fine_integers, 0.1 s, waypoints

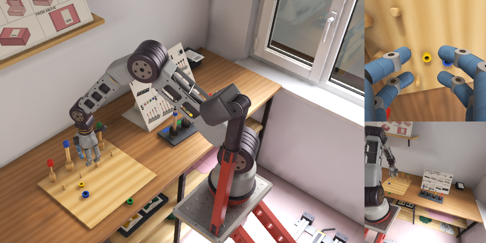R 795 213 151, 0 -1 -100, -98 20 0, 32, tips 18 -24 146, 18 24 146, -18 24 146, -18 -24 147. Base. Camera -217 962 1425, 45 -61 -65, -77 -64 6
79522,21338,15101,19772,-24323,41,3166,1811,-2409,14632,1842,2357,14625,-1842,2364,14637,-1842,-2357,14670,0,0,0

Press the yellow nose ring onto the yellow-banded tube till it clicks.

79870,24077,13280,20357,-23875,72,3203,1811,-2430,14572,1842,2369,14585,-1842,2279,14602,-1842,-2389,14678,4,-68,3
